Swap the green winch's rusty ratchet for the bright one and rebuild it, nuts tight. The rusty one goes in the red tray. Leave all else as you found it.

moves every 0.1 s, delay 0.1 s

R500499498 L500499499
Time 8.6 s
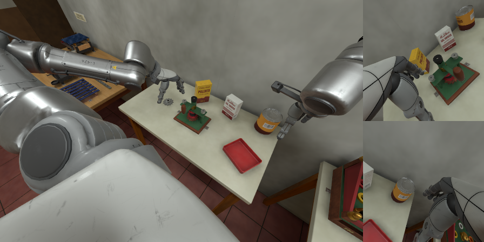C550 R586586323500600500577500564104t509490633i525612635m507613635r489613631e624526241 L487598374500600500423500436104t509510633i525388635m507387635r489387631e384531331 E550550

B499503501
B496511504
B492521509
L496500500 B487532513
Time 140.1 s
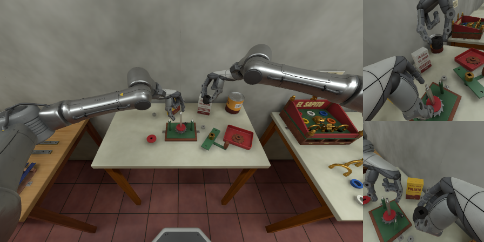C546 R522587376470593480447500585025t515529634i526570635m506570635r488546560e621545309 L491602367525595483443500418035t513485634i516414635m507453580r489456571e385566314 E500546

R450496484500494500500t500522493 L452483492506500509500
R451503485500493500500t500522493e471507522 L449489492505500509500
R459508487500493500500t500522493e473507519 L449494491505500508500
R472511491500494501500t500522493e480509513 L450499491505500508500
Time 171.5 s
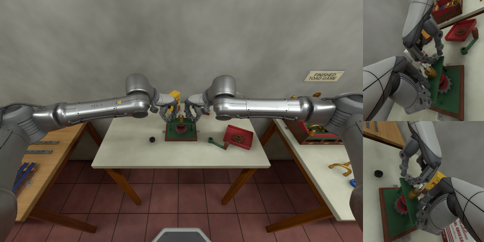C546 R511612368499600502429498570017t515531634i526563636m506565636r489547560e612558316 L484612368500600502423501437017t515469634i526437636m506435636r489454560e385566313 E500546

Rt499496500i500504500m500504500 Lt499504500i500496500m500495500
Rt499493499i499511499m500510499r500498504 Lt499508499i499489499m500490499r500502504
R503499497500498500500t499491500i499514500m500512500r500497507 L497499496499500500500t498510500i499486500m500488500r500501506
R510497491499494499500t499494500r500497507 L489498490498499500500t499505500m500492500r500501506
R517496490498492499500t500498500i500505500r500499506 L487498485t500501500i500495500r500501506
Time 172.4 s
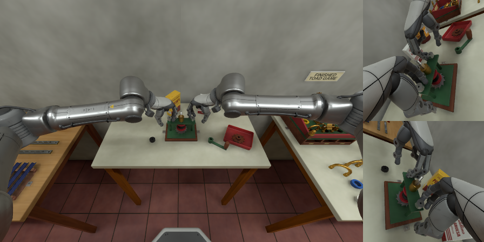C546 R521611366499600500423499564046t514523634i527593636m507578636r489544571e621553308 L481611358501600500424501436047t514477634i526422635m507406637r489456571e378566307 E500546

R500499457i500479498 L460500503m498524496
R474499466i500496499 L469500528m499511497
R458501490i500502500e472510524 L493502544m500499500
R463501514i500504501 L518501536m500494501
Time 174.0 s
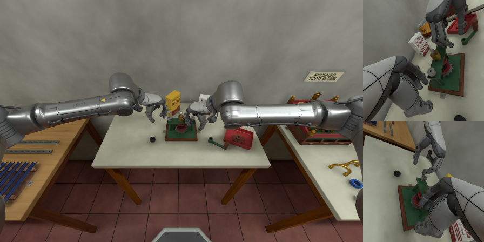C546 R511612358501600499423501564037t514524634i525576635m507577635r489544571e615557313 L474613369500600499424500435036t514476634i526423635m507424635r489457571e379564309 E500546

R525497524m499500500e509488495 L525496469
R528499511m498493498 L513499466
R534499490i499494499m499496499 L489500466i500510499
R528500471i499487499m500499500 L471501475i500503500m502517497
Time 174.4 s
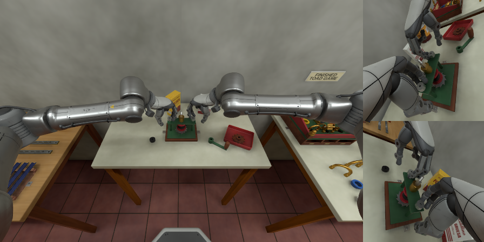C546 R520612366500600500423500564044t514524634i526591636m507577635r489544571e621553308 L481612359500600501424501435047t514476634i526422635m506405638r489457571e378567307 E500546

R502500457i500480498 L460501501i500501500m499527496
R475499466i500496500m500501500 L467500528i500499500m498517496
R458501490i500501500 L493502543m499501500
R464501512 L518501536i500499500m500496501e526498525
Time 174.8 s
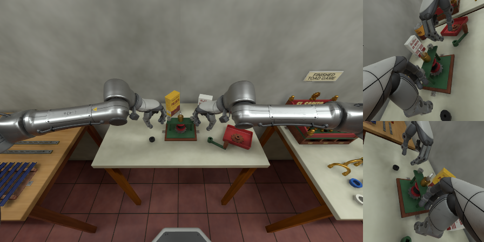C546 R518612354500600500423500564036t514524634i525575635m507577635r489544571e620557311 L468612364500600501424501435034t514477634i526423635m507429634r489457571e374563306 E500546

R492500529i500502500 L532500504m500494502
R517498532 L534497476
R525497524 L525497469
R528499510m498493499 L515499465i503505499
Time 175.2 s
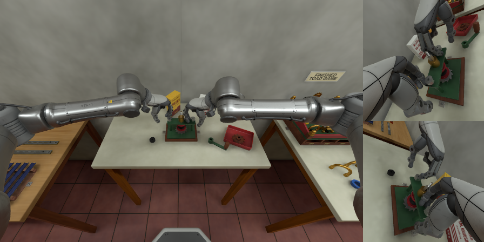C546 R515612364500600499423501563040t514524634i526579635m507582636r489544571e617555312 L480612365500600500425500434043t514476634i523412636m507422636r489457571e381566310 E500546

R534499490e524491481 L490500465i501512499
R528500471i498487499m500499500 L471501475i500503500m501517497
R503500457i500479499 L460501501m498524496
R476499466i500495500 L467500528i500499500m497516496
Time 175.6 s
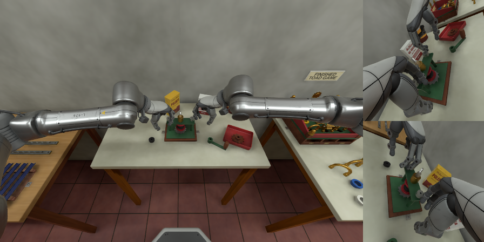C546 R524612360500600500423500564037t514524634i525578635m506577635r489544571e624554306 L473612356500600501423500436039t514477634i525424635m508420636r489457571e371564303 E500546

R458501490i501501500m500501500 L492501543m500501500
R464501512 L518501535m500496501
R492500528 L532500504
R511498532i500501500 L535497482m500497501
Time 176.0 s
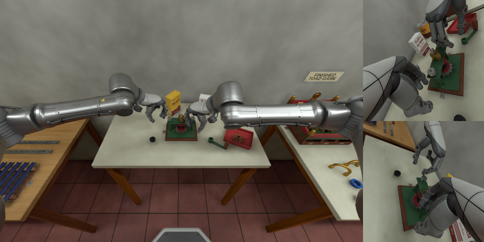C546 R511612358501600499423501564037t514524634i526577635m507578635r489544571e615557313 L474613369500600499424500435037t514476634i525423635m507424635r489457571e379564309 E500546

R504496524 L529496489
R495497516m499495499 L524497498
L511498503
hold
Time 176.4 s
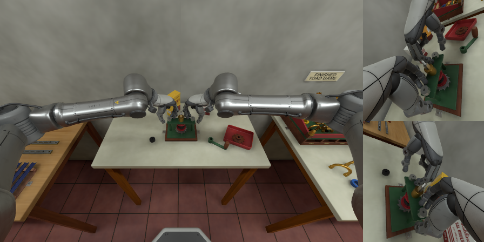C546 R511612368500600500423500564038t514524634i526577635m507578635r489544571e612556316 L484612368500600500424500435038t514476634i525422635m507422636r489457571e384566313 E500546

hold
R500499499
R500499499
L500499499
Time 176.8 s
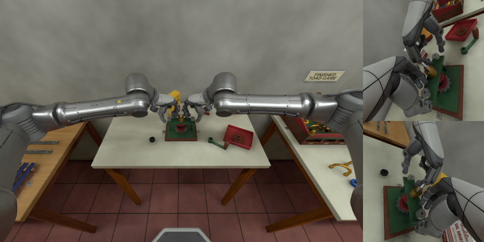C546 R511612368500600500423500564037t514524634i526577635m507577635r489544571e612556316 L484612368500600500424500435038t514476634i525423635m507422636r489457571e384566313 E500546

R505500495
R512501490
R517500496500500501500
R520499506e510493493
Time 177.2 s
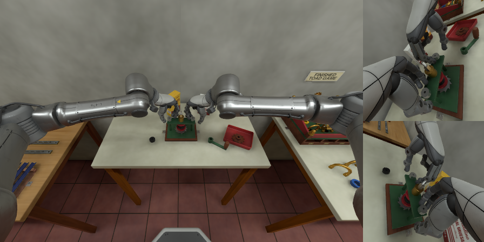C546 R515612366499600500423500564040t514524634i527582636m507579636r489544571e616556313 L484612368500600500424500435038t514476634i525423635m507422636r489457571e384566313 E500546

R527500498i499495500e517491487
R532500481i498490499
R516501465i498482499
R489500455i500479498
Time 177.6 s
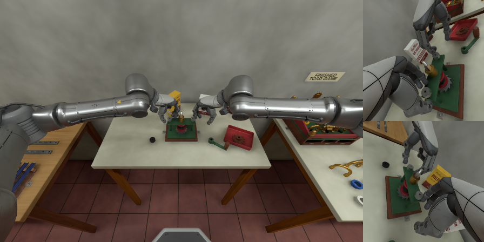C546 R524613360499600500423499564038t514524634i525578636m507577635r489544571e624554305 L484612367500600500424500435038t514476634i525423635m507422636r489457571e384566313 E500546

R465498475i500497499
R454500501i501503500 L497500500
R474501522 L492501496
R506499533 L487500488
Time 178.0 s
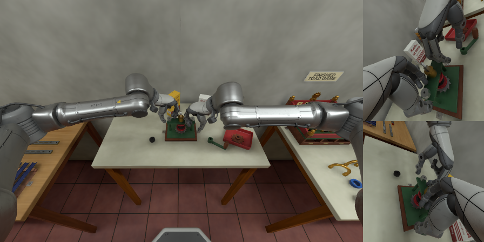C546 R511613358500600499423500564037t514524634i525576635m507577635r489544571e615559313 L483612367500600500424500435038t514476634i525423635m507422636r489457571e384566312 E500546

R524497531 L495498479e490498493
R530498526e509487495 L507499474
R532500506i499498500m499493498 L500500470i499506499m501509498
R533500485i498491499m500498500 L481500471i500501500m501515497
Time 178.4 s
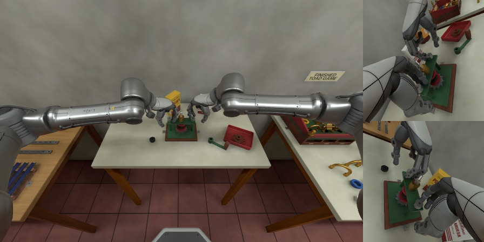C546 R521612368499600500423500564041t514524634i526585636m507577635r489544571e619554310 L482612357500600501424501435042t514476634i525423635m507414637r489457571e379566309 E500546

R514499465i499490499m500500501 L465499491m499513497
R487499456m500501500 L460499518m500504499
R467501470i500500501 L475500537m500499500
R458501493i500502500 L498500544m500497501
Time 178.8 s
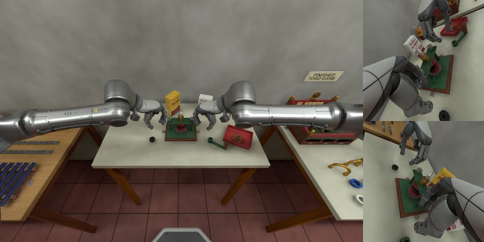C546 R519612355499600500423499564037t514524634i525576635m507577635r489544571e622557308 L468612363500600500424500435036t514476634i526423635m507425634r489457571e372562304 E500546

R467500511 L517500532m500497501
R484499521 L526499512
R504498522 L526497490
R519497520 L521497475
